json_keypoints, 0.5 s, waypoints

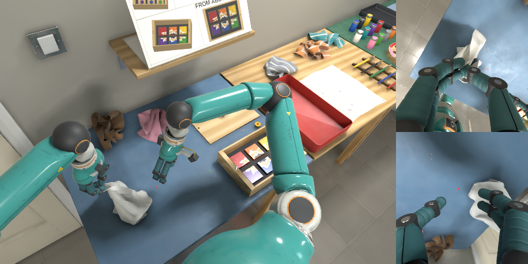R 431 -45 128, 0 23 -97, -51 84 19, 52, tips 0 -35 145, 12 34 147, -12 34 147. L 461 147 190, 8 -2 -100, 56 -82 6, 0, tips 0 5 145, 12 -3 146, -12 -5 147. Base. Camera 33 137 862, 50 -38 -78, -56 -82 3
{"right": {"points": [430.3, -72.0, 245.1, 449.0, -74.8, 121.3, 412.6, -14.4, 135.3], "thumb": [0.0, -35.0, 144.8], "index": [11.5, 34.1, 146.9], "middle": [-11.5, 33.8, 146.8]}, "left": {"points": [451.1, 149.4, 310.0, 466.5, 138.4, 191.1, 455.2, 154.9, 189.8], "thumb": [0.0, 5.2, 144.7], "index": [11.5, -3.5, 146.1], "middle": [-11.5, -4.5, 146.5]}, "base": [0.0, 0.0, 0.000]}

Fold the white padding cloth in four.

{"right": {"points": [429.0, -109.6, 240.2, 455.8, -85.2, 120.5, 403.2, -41.8, 138.3], "thumb": [0.0, -34.1, 145.8], "index": [11.5, 33.1, 146.8], "middle": [-11.5, 33.7, 146.9]}, "left": {"points": [443.1, 140.3, 352.1, 467.0, 126.6, 234.9, 458.0, 144.6, 232.7], "thumb": [0.0, -16.9, 130.8], "index": [11.5, 13.6, 136.9], "middle": [-11.5, 12.6, 137.6]}, "base": [0.1, 0.0, 0.000]}
